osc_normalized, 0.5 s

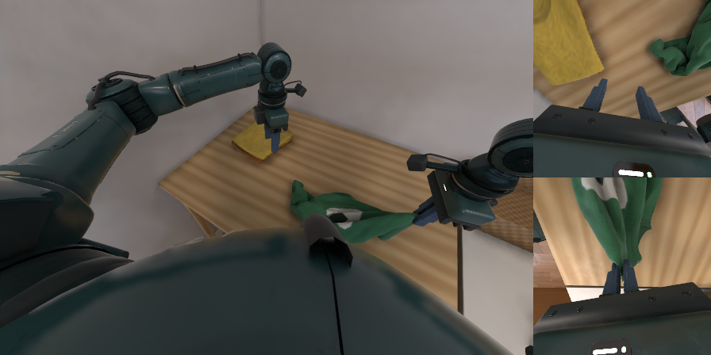R 348 -270 908, -1 0 -100, 100 -8 -1, 7. L 503 105 918, -1 0 -100, -85 -53 1, 51. Base. Head 14 53. Camera 101 18 1277, 59 15 -79, 25 -97 0

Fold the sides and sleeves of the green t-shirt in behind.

[0.020, -0.153, 0.007, 0.000, 0.000, 0.000, 0.88, 0.000, 0.000, 0.000, 0.000, 0.000, 0.000, 0.07, 0.000, 0.000, 0.000, 0.000, 0.000]
